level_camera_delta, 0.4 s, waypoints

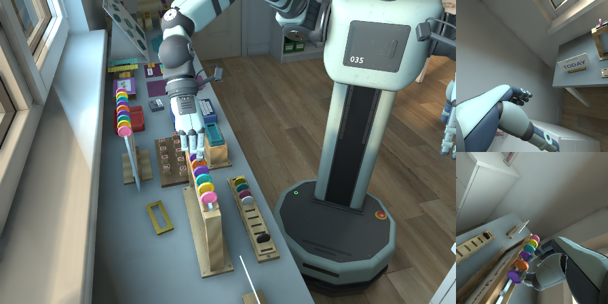R -75 434 559, 1 100 -6, 22 -6 -97, 11, tips 12 24 104, 13 58 106, 6 37 62, -8 34 55. L 341 322 449, 0 100 0, 39 0 92, 81, tips 13 10 103, 18 -89 104, 3 -89 105, -11 -90 102. Base. Camera 1395, -2 62 79, 100 3 0

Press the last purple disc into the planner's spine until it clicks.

R506491504501500499506t502494501i500499500m500500500r500500500 L498501498500500500500
